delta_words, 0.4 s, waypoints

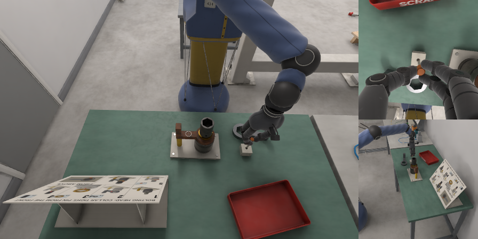R 284 656 345, -1 100 -1, -100 -1 -1, 3, tips 0 -13 176, 15 14 178, -15 12 177. Base. Camera 1634, -2 83 56, 100 2 0

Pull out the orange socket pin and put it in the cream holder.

R right 5 down 18 away 2 tipnear 2 tipleft 2 close 3t500509496i500490496m500495499 B500500499
